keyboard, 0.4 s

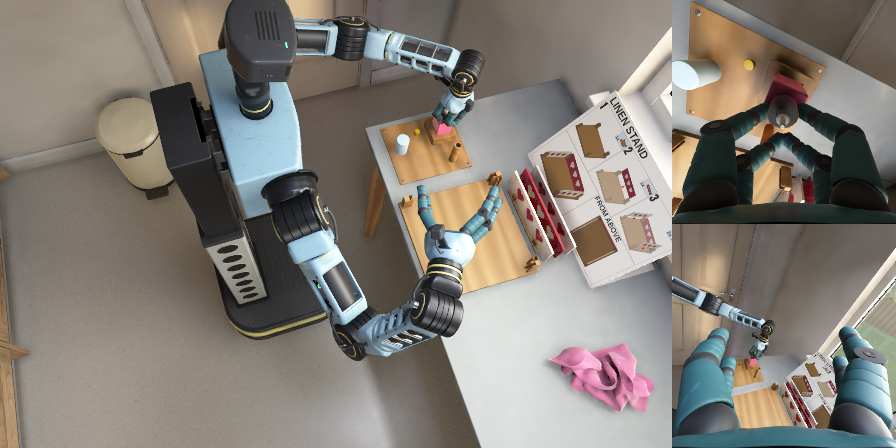R 234 938 419, 26 7 96, 89 -41 -21, 112, tips 19 -66 131, 19 66 131, -19 66 131, -19 -66 131. L 337 1364 853, 0 100 0, 78 0 63, 22, tips 19 18 130, 19 -20 131, -19 -5 130, -19 4 130. Base. Camera 1475, 1 93 36, 100 -1 0

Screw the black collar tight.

L> a9 s3 e30 x15
